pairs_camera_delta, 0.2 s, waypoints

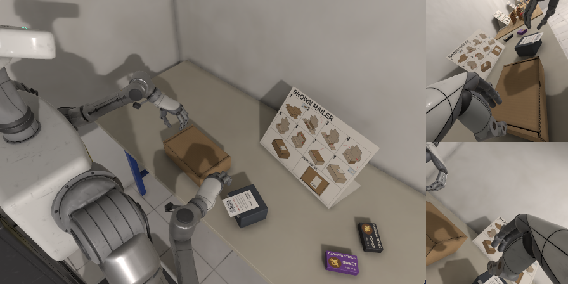R 22 157 1058, 39 14 91, 39 -92 -3, 27, tips 15 30 134, 25 73 135, 6 73 135, -11 74 131. L -163 -69 1282, 9 69 72, -98 -8 19, 36, tips 14 -25 134, 25 -77 135, 6 -79 135, -11 -79 132. Base. Camera 1890, -1 -68 -73

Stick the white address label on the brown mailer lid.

R: position x=-2 y=+19 z=-7 rotation rx=+0.1 ry=+6.1 rz=+7.3 grip=+3 thumb thumb_x=-1 thumb_y=-3 thumb_z=+0 index index_x=+0 index_y=+0 index_z=+0 middle middle_x=+0 middle_y=+1 middle_z=+0 ring ring_x=+0 ring_y=+0 ring_z=+0 | L: position x=-1 y=-19 z=+13 rotation rx=+0.1 ry=+6.5 rz=+6.3 grip=+3 thumb thumb_x=-1 thumb_y=+2 thumb_z=+1 index index_x=+1 index_y=-2 index_z=+0 middle middle_x=+0 middle_y=+1 middle_z=+0 ring ring_x=+0 ring_y=+0 ring_z=+0 | base forward=+0 left=+0 turn_left=+0.0
